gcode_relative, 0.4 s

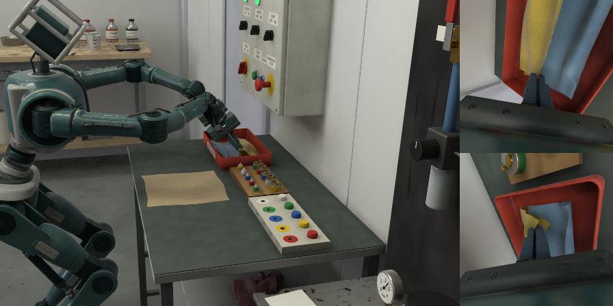R 674 -93 64, 58 0 -81, -81 -1 -58, 2. L 675 92 66, 59 0 -81, -81 -1 -59, 2. Base. Camera 197 -1794 679, 24 91 -34, 97 -25 1

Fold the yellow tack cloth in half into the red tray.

T1 G91 G1 X-23.5 Y0.1 Z-18.3 A0.0 B8.1 C0.1 S3.8
T2 G91 G1 X-24.1 Y-0.3 Z-18.4 A-0.1 B7.7 C-0.1 S3.7
